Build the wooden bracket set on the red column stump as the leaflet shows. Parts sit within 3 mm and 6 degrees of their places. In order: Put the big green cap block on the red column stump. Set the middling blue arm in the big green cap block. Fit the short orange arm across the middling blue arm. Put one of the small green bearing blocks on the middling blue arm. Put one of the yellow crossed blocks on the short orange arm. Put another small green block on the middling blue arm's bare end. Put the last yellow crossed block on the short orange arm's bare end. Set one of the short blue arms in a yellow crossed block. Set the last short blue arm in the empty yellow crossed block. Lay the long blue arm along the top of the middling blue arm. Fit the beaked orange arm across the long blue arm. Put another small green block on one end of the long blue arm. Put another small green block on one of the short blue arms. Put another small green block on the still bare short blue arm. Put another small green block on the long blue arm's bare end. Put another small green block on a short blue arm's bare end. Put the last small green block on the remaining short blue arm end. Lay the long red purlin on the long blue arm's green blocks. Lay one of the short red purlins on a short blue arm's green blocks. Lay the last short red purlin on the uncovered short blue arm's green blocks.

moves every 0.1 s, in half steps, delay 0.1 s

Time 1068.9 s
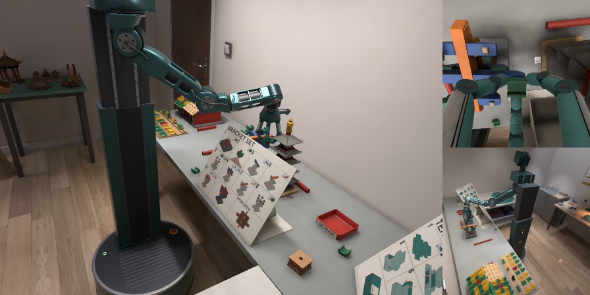C527 R561638547503600501486502401031t500477653i522513652m480511652e492587523

R500508500
R500508500
R500506500
hold
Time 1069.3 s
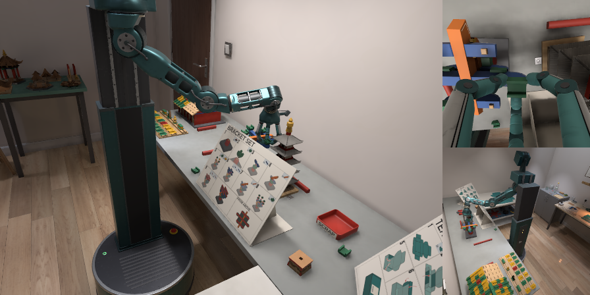C527 R561639547503600501486502401031t500477653i522513652m480511652e492587523

hold
Rt500504498i496496498m502499499
Rt500502499i498498499m501500499
Rt500499500i501500500m499500500
hold
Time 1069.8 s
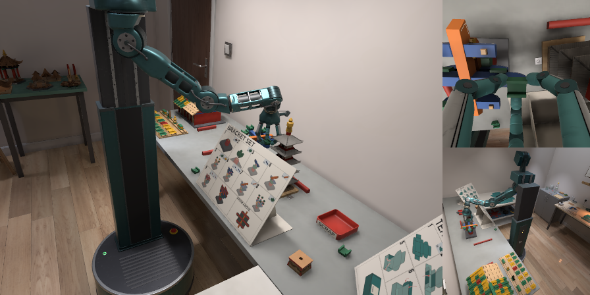C527 R561640547503600501486502401032t500476653i523513652m480511652e492587523

Rt500498500i502501500m498501500
Rt500498500i502501500m498501500
Rt500496500i504502500m496502500
Rt500492500i507504500m492505500
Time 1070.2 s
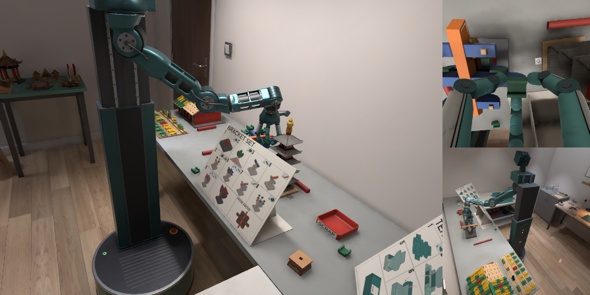C527 R561640547503600501486502401035t500475653i524514653m479512652e492587523

Ri505503500
Ri502501500
hold
hold
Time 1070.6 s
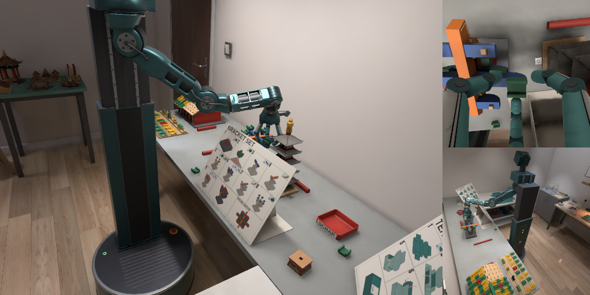C527 R561640547503600501486502401051t500467653i530517653m471516652e492587523

hold
hold
R498478499
R498456499
R493452501
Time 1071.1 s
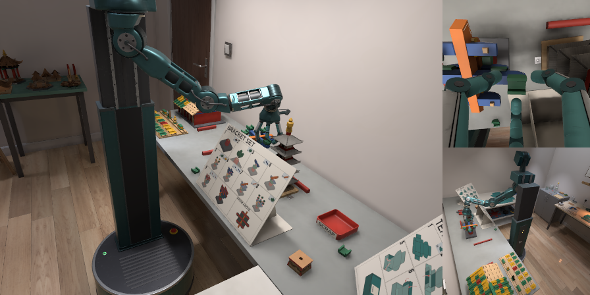C527 R561638547503600501486502401051t500466653i529517653m471517652e492587523

R482456505501498503500
R458462513501496503500
R431470520500494500500
R403484527497490501500
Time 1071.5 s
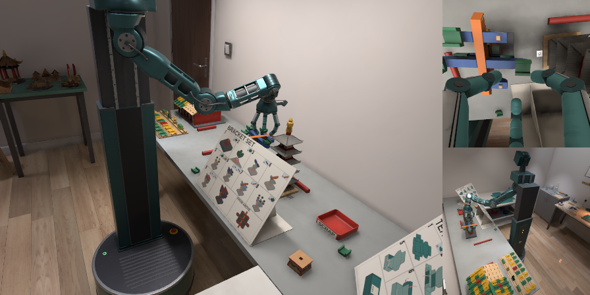C527 R557628548502600502488502401051t500466653i529517653m471517652e490589523

R383498531499488502500
R373514524501488498500
R373528515504488497500
R377542501504488497500
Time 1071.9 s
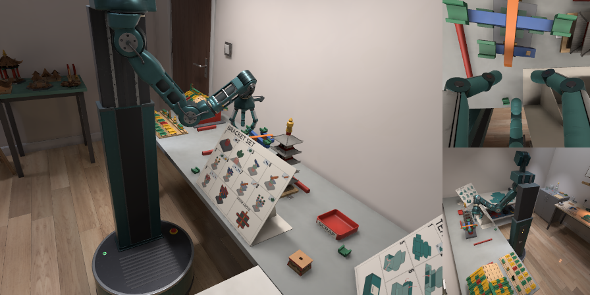C527 R529628554504600502497502400051t500466653i529517653m471517652e474604525

R384556489503490499500
R391570477498490504500
R401578470496490505500
R408582465495490506500
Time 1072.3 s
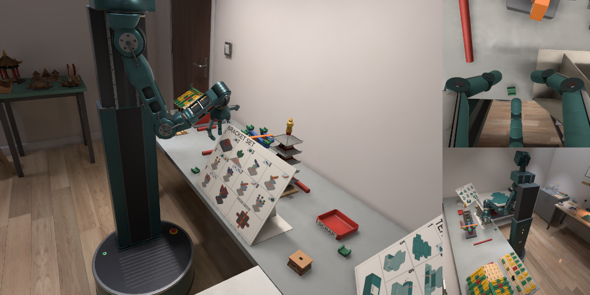C527 R507639552505600503504503400051t500466653i529517653m471517652e450617522

R413584460496492509500
R417582460497492505500
R424576464498492504500
R449562478499494502500
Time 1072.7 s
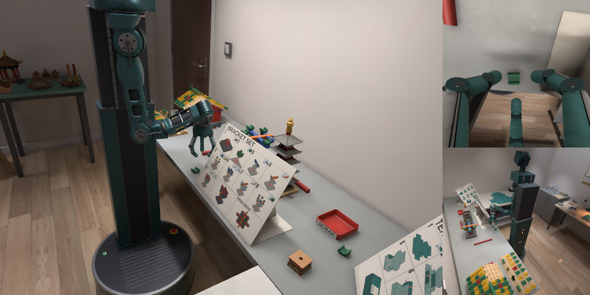C527 R488657544501600501510501401051t500466653i529517653m471517652e428621517

R474548490
R491528496
hold
hold
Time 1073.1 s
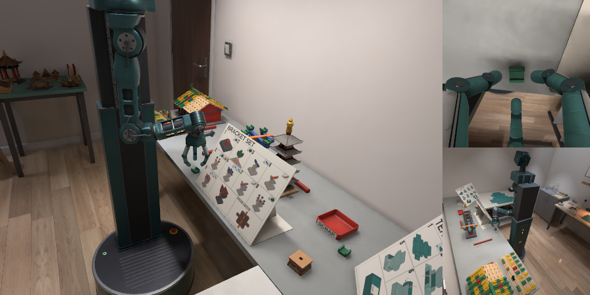C527 R480668540500600500513500401051t500466653i529517653m471517652e418621516

hold
hold
hold
R502514501
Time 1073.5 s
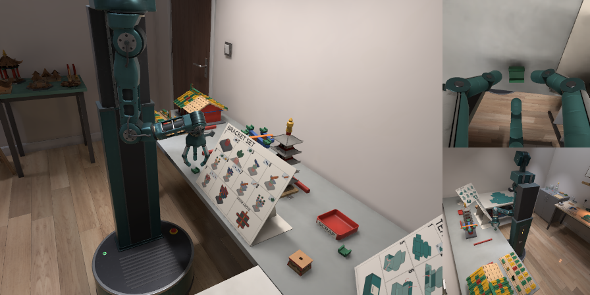C527 R480668540500600500513500401051t500466653i529517653m471517652e418621516

R503528499
R501534498
R498534499
R498532499
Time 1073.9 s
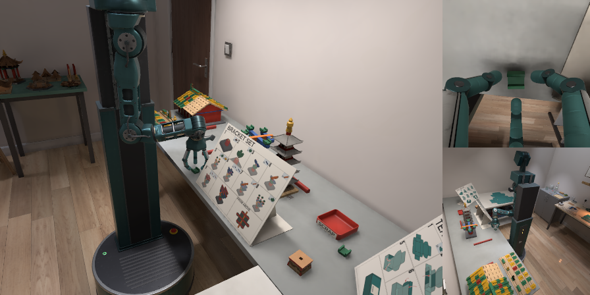C527 R481673540500600500513500401051t500466653i529517653m471517652e418621516

R500526500
R500516500
hold
hold
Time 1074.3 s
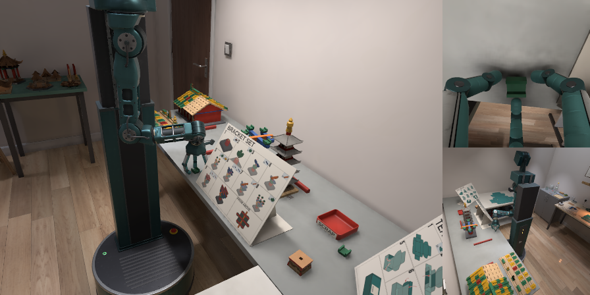C527 R480678540500600500513500401051t500466653i529517653m471517652e417621515

hold
Rt500506500i495497500m504497500
Rt500512500i490494500m509495500
Rt500512500i489494500m510494500
Rt500506500i495497500m504498500
Rt500501499i500500499m504498500
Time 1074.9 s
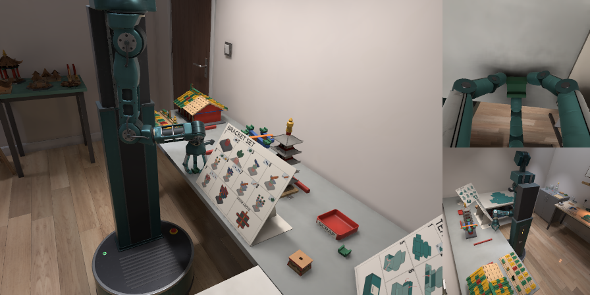C527 R480678540500600500513500401035t500476653i523513653m477513652e417621515

Rt500505498i495497498m502499499
Rt500507498i492495497m505497498
hold
Rt500506498
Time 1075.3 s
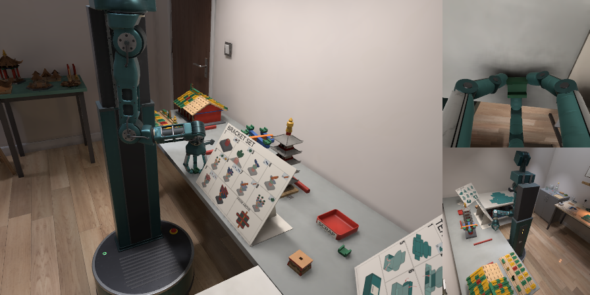C527 R480678540500600500513500401032t500476653i523513653m480512652e417621515

Rt500505498i494496498m502499499
hold
hold
R502478501
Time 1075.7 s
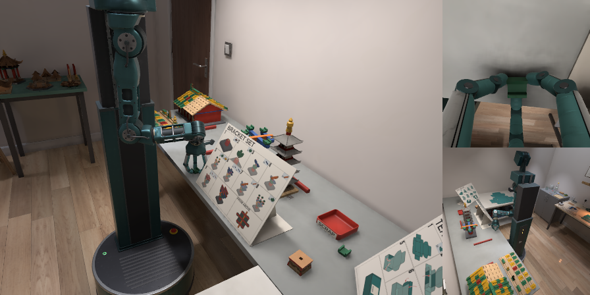C527 R480678540500600500513500401031t500477653i522513653m481511652e417621515

R505456503
R516442512500502500500
R531432524500504500500
R550418535500506500500
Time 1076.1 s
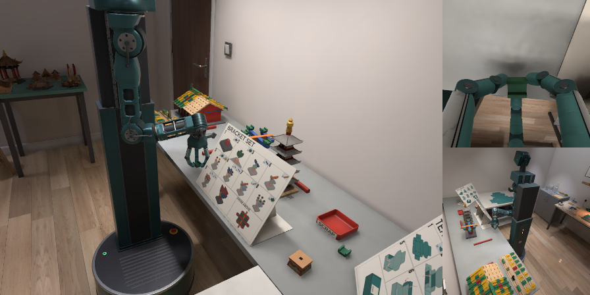C527 R483668542500600500512500401031t500477653i522513653m481511652e419621516

R564408546500510500500
R572406550500512500500
R574408549501512498500
R581412543501510498500
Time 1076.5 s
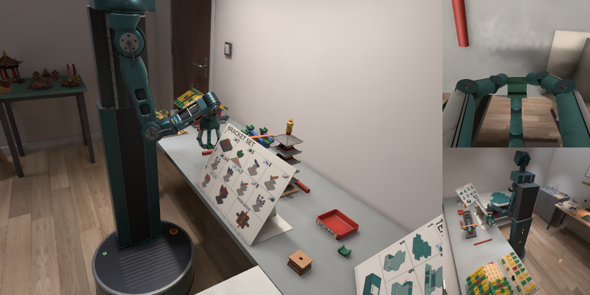C527 R495651551501600500506500400031t500477653i522513653m481511652e437620519

R590418534501512498500
R604434519503514499500
R615454506503514499500m502500499
R621474489501514498500
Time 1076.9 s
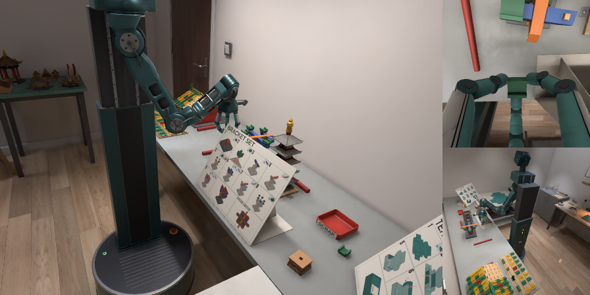C527 R518632558501600501495501400031t500477653i522513653m481511652e460612526

R617492478501514498500i492496497m503500499
R595506477501512498500i492496497m503500499
R570514483500510496500t500506498i491496497m504499500
R540524490i491496497m504500500
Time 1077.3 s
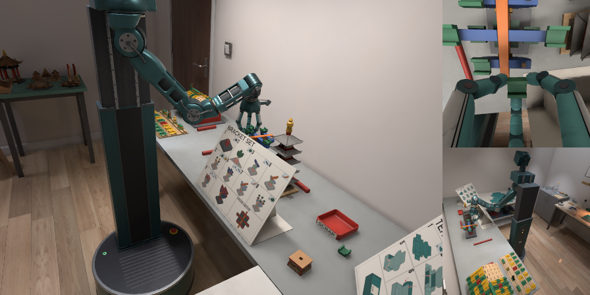C527 R539630555501600501486501401031t500477653i522513653m480511651e478601526

R515530496i492496497m504500499
R504522497t500505498i492496497m503500499
Ri493497497m502500499
Ri493497497m502501499
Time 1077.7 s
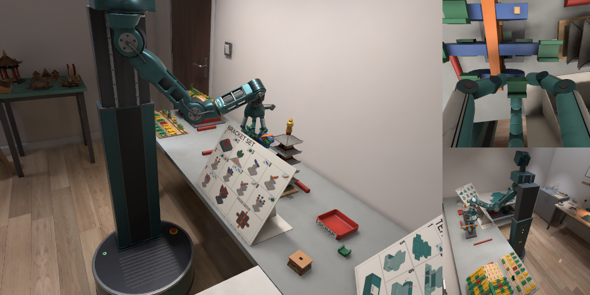C527 R545635554503600501484501401031t500477653i522513653m481511652e479600525

R498500499m502500499
Rm502500499
R500504500499500502500m502500499
R500510500m502500499
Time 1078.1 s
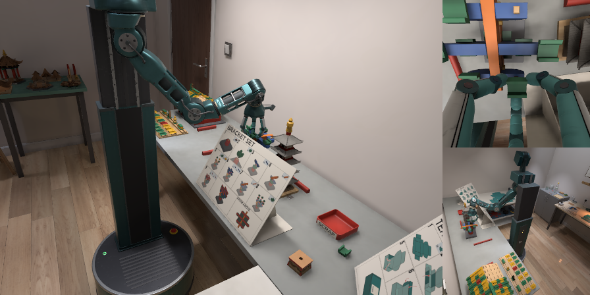C527 R545636553503600501484501401031t500477653i522513653m480511652e479600525

R500512500499502502500m502500499
R500510500i493497498m502500500
R500506500i493497498m502500500
R500506500i493497498m502500500
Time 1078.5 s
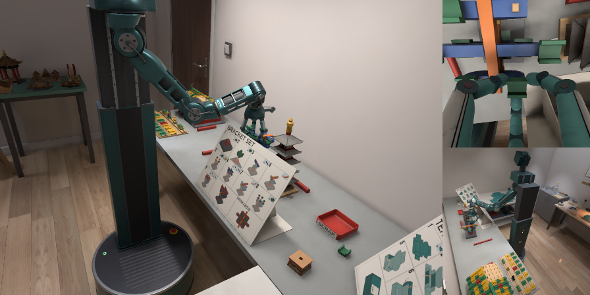C527 R545638553501600500483500401031t500477653i522513653m480511652e479600525

R500508500i493497497m503500499
R500508500i493497497m503500499
R500508500t500504498i493497497m503500499
Rm502500499
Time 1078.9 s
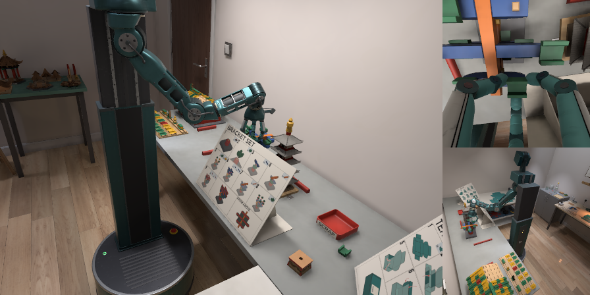C527 R545640554501600500483500401031t500477653i522513653m480511652e479600525

R500502500i493497498m502500500
Ri493497498m502500500
Ri493497498m502500500
Rt500504499i494498498m502500499
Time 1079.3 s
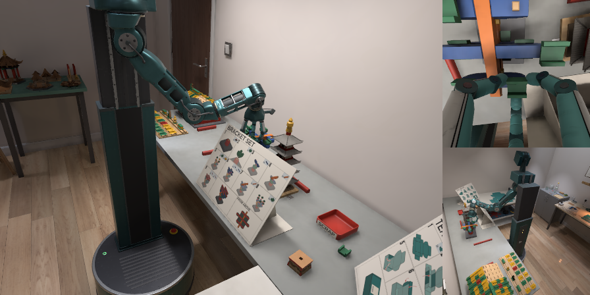C527 R545640554502600500483500401031t500477653i522513653m480511652e478601525

Rt500502499i497499499m501500499
Rt500499500i501500500m499500500
Rt500499500m499501500
Rt500498500i502501500m498501500
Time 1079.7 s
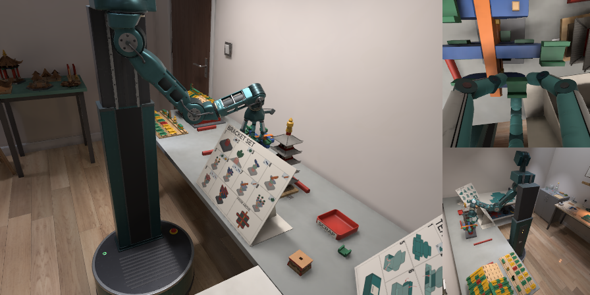C527 R545640554502600500483500401033t500475653i523513653m480512652e478601525

Rt500498500i502501500m497502500
Rt500495500i504502500m496503501
Rt500492500i506503500m493504501
hold
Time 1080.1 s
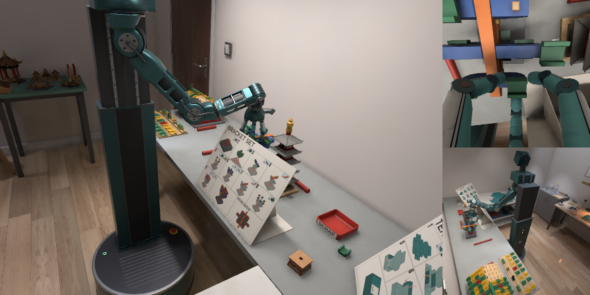C527 R545640554502600500483500401040t500472653i526515653m477514652e478601525

Rm495503500
hold
hold
hold
Ri499500500
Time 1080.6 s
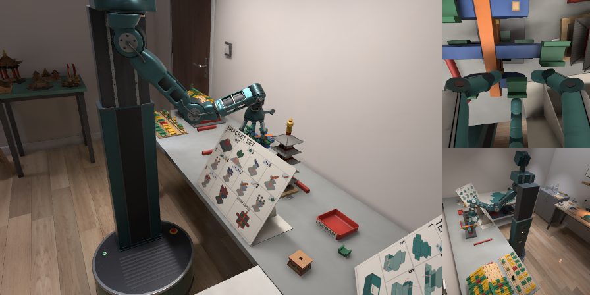C527 R545640554502600500483500401051t500466653i530517653m471517652e478601525

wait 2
R498476499
R499452497
R502440487500502500500
R503440475501506503500
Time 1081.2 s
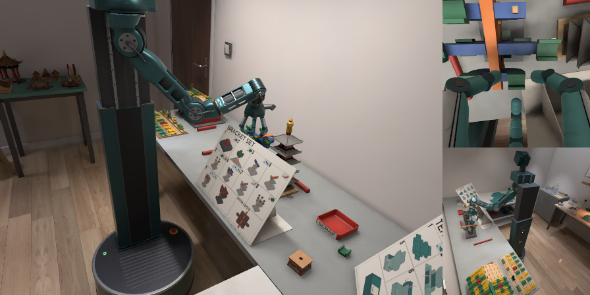C527 R545633553502600500483501401051t500466653i529517653m471517652e479600526

R508442442501514503500
R513444409500520500500
R515450385500526500500
R517454377499528502500
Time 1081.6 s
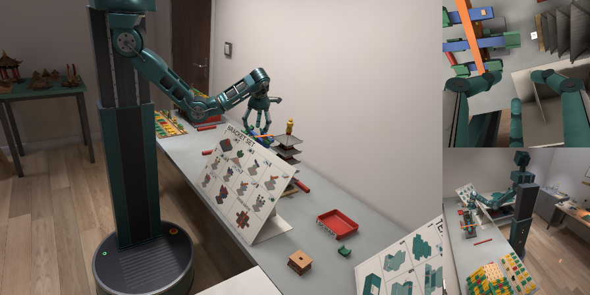C527 R547621538502600501471501404051t500466653i529517653m471517652e483597520

R513456375500528500500
R507460375499530497500
R499464373500530496500
R491470371500530496500
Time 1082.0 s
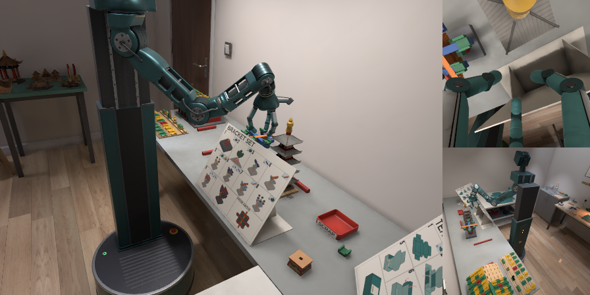C527 R549612510503600501451502413051t500466653i529517653m471517652e486593506

R482476372500528496500
R473482372500530496500
R463490374499530497500
R453496376498530499500
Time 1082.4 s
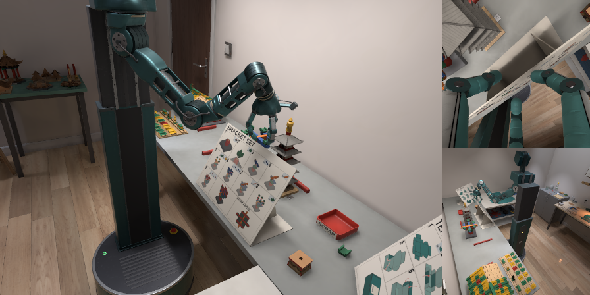C527 R545607482506600500432505426051t500466653i529517653m471517652e483592491

R450498378500530500500
R450504383499530502500
R456530397499526506500
R467556420500520509500
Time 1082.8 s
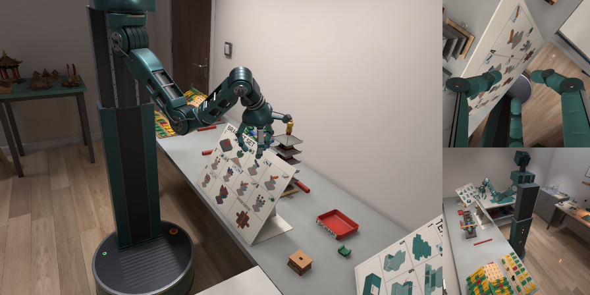C527 R534607456506600499418504443051t500466653i529517653m471517652e476592478

R481564456501512507500
R493554486
R500530500
hold
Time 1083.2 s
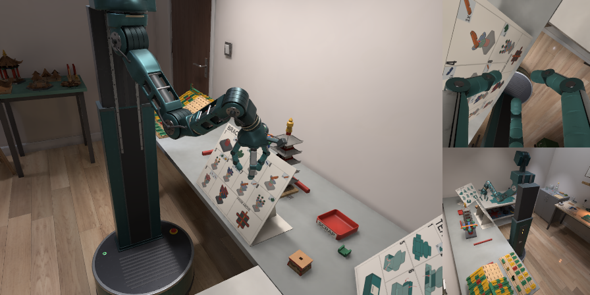C527 R530620447501600500414501450051t500466653i529517653m471517652e471594476

R500500500
R500500500
R500500500499500502500 B501500500
B509500503
B523500508
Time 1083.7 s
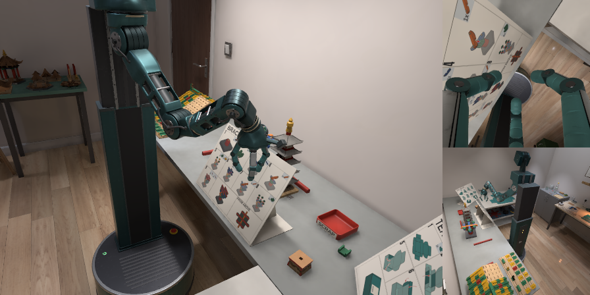C527 R530620447501600499414501450051t500466653i529517653m471517652e471595476

B538500514
B549501517
B553501519
B550501516
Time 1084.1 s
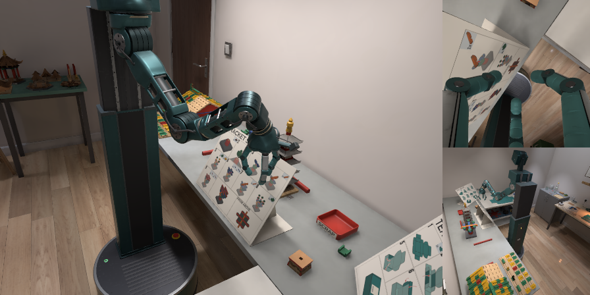C527 R538619441501600499415500447051t500466653i529517653m471517652e480595465

B541501513
B527500509
B512500504
B509500508
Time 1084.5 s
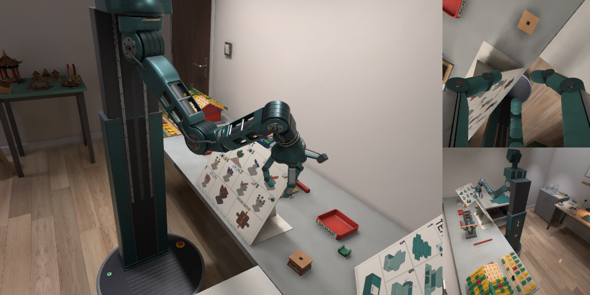C527 R554621427500600500418500443051t500466653i529517653m471517652e492595452

B518500522
R502500501 B533501538
B545502551
R513510492 B554503559
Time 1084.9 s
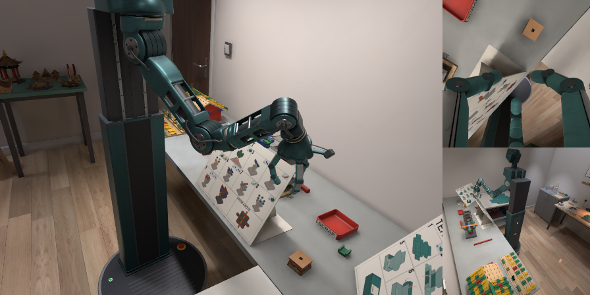C527 R558619430501600499420500440051t500466653i529517653m471517652e499595449

B559503564
R502500504500498500500 B560504565
B557504564
B551503556
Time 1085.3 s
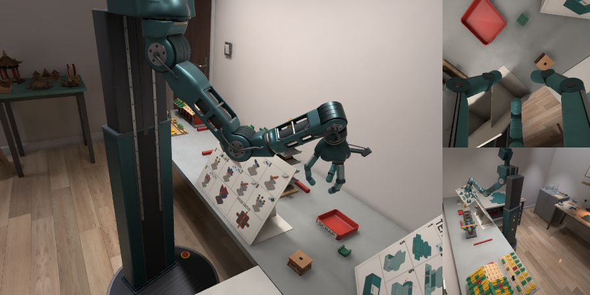C527 R587620435501600500433500426051t500466653i529517653m471517652e524595444

B542502545
R497498500 B531501533
R494496499 B518501519
hold
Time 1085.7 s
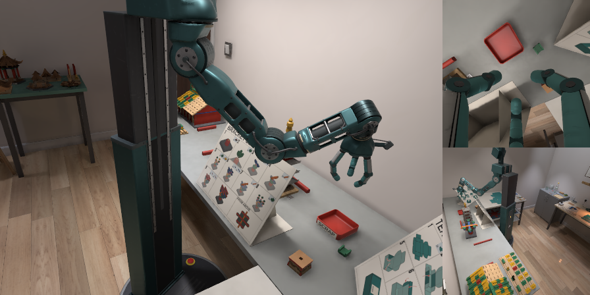C527 R611621445501600500447500415051t500466653i529517653m471517652e544595443

R491494502
hold
R500500500500502500500
hold
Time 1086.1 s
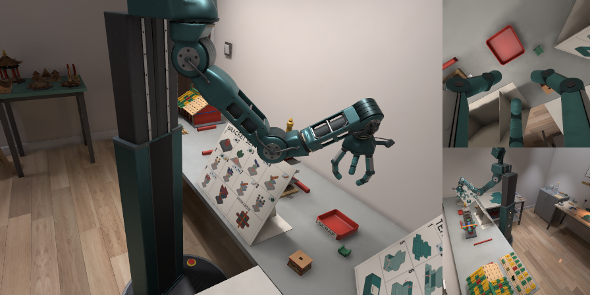C527 R611620446501600500448500415051t500466653i529517653m471517652e545595443

hold
hold
hold
R499522488500506500500
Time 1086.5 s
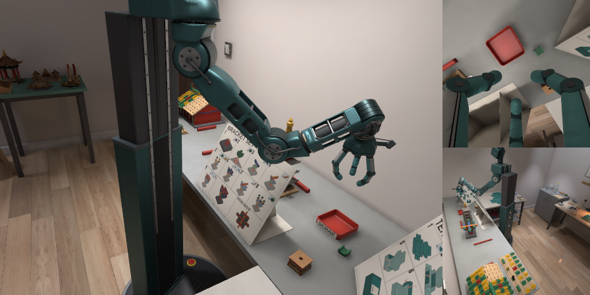C527 R612620446501600500447500415051t500466653i529517653m471517652e545595443

R501550474500512500500
R502580459500518500500
R504598448500522500500
R501610444500524500500
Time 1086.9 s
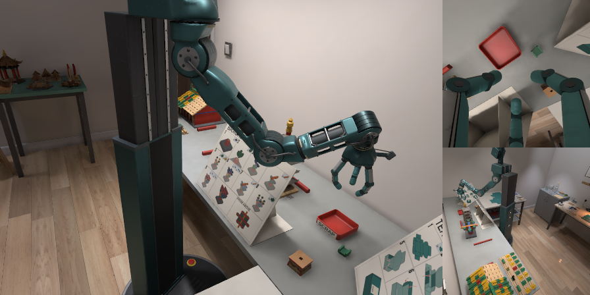C527 R612630441501600500441500420051t500466653i529517653m471517652e542598442

R502614442500526500500
R500612443500526500500
R502602449499524498500
R502580466499516498500
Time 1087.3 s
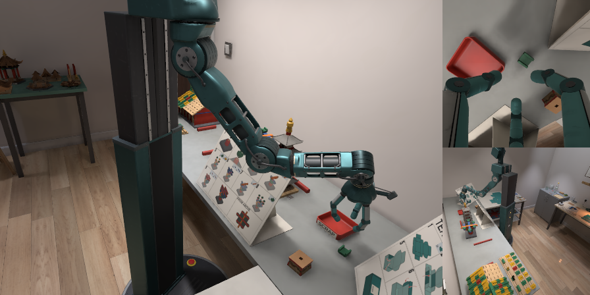C527 R612655428499600500426500432051t500466653i529517653m471517652e537601438

R501556482
R501528494499502498500
R500508500
hold
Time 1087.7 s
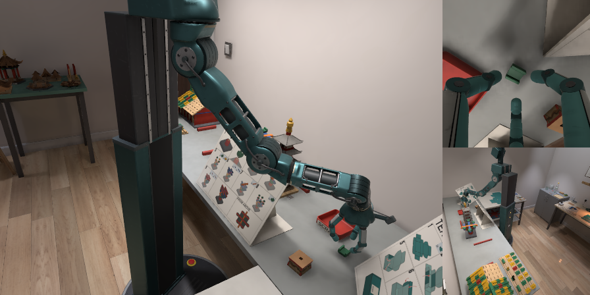C527 R612668423500600500421500438051t500466653i529517653m471517652e538600436

hold
R500514500
R500528500
R501532502
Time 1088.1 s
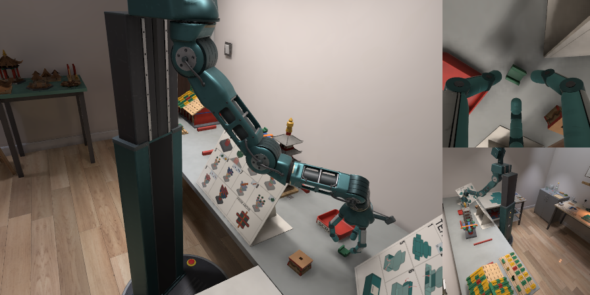C527 R612668423500600500421500438051t500466653i529517653m471517652e538600436

R500534500
R500532500
R502526499
R500516500
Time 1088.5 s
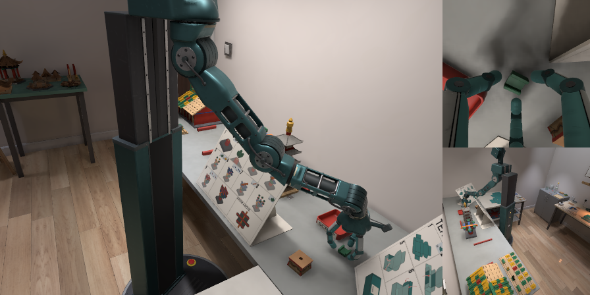C527 R612676423500600500421500438051t500466653i529517653m471517652e540597435

hold
hold
hold
Rt500506500i494497500m505497500
Rt500512500i489494500m510494500
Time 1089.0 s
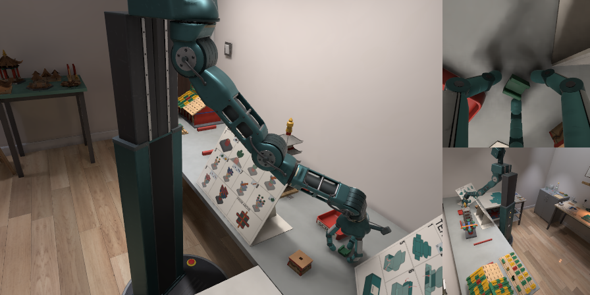C527 R612678423500600500421500438051t500466653i529517653m471517652e541596435

Rt500512500m510494500
Rt500504499i495497498m504498499
Rt500504498i493496497m506497498
Rm506497497
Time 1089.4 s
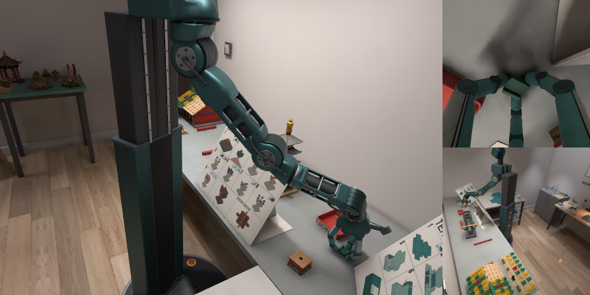C527 R612678423500600500421500438033t500477653i522512653m478513653e541596435

hold
Rt500502499
hold
hold
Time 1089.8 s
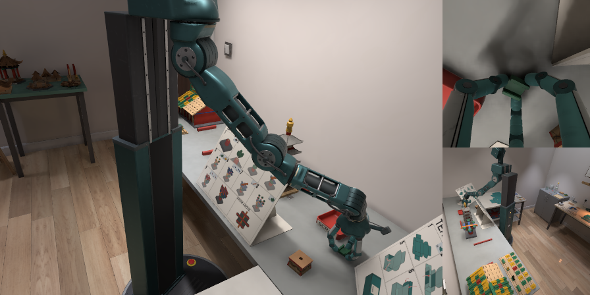C527 R612678423500600500421500438031t500477652i521512653m478513652e541596435

R500494500
R500482500e502482499
R500466500e503460498
R500452500e500454500
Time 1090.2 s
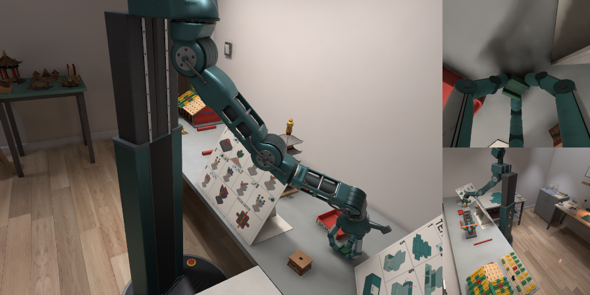C527 R612677423500600500421500438031t500477652i521512653m478513652e541595435

R498450501e496460501
R500450500e496462501
R500458500e500460500
R500472500e506454498
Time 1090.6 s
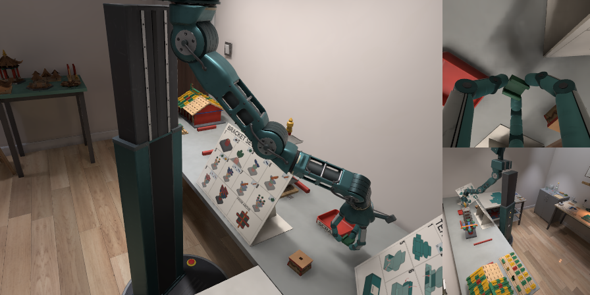C527 R612666423500600500421500438031t500477652i521512653m478513652e540586435

R500488500e506470498
hold
hold
hold
